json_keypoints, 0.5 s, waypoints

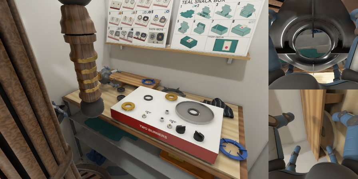R 737 -136 889, 87 -31 -38, 1 79 -61, 151, tips 0 -85 179, 84 0 179, 1 85 179, -84 0 179. L 218 166 807, 14 -10 -98, -17 98 -13, 195, tips 0 126 167, 127 0 167, 0 -127 167, -127 0 167. Base. Camera -374 -473 1362, 88 11 -47, 12 -99 -1
{"right": {"points": [631.8, -98.9, 934.0, 735.4, -203.3, 941.0, 737.8, -68.4, 836.5], "thumb": [0.0, -84.8, 178.8], "index": [84.3, -0.1, 178.8], "middle": [0.9, 85.4, 178.5], "ring": [-84.2, 0.0, 178.8]}, "left": {"points": [201.2, 178.7, 924.7, 200.1, 271.8, 793.0, 236.6, 61.2, 820.1], "thumb": [0.0, 126.4, 167.2], "index": [126.6, 0.3, 167.4], "middle": [0.0, -126.8, 167.5], "ring": [-126.8, 0.3, 167.4]}, "base": [0.0, 0.0, 0.000]}

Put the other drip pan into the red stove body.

{"right": {"points": [621.1, -93.3, 929.1, 720.9, -207.6, 961.9, 738.3, -59.5, 833.2], "thumb": [0.0, -85.0, 178.5], "index": [84.7, -0.2, 178.8], "middle": [23.1, 112.1, 171.0], "ring": [-84.6, 0.0, 178.8]}, "left": {"points": [202.0, 178.7, 925.4, 200.6, 271.7, 793.7, 237.2, 61.1, 820.8], "thumb": [-6.0, 84.4, 178.2], "index": [59.6, 0.3, 180.4], "middle": [1.0, -60.8, 179.5], "ring": [-64.8, 0.2, 179.5]}, "base": [0.1, 0.0, 0.000]}
